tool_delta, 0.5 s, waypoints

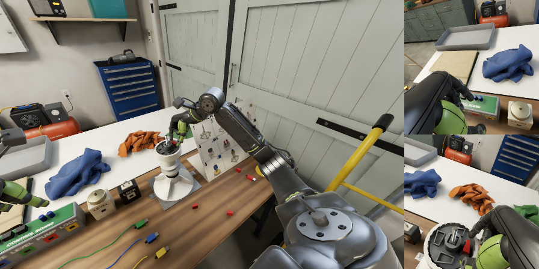R -104 361 467, -31 92 -23, -60 0 80, 18, tips 15 24 124, 15 70 125, 6 44 74, -10 40 66, -22 38 59. L -399 339 209, 10 94 32, 95 1 -31, 27, tips 15 -18 124, 15 -76 126, 7 -44 74, -9 -40 66, -22 -39 59. Base. Head -37 35. Camera 1402, 0 58 81, 100 0 0

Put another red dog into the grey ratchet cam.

R467463443508498478501t500500500i500500500m499500500r500500500l500500500 L500500500500500500499t500500500i500500500m500500500r500500500l500500500 B500500500
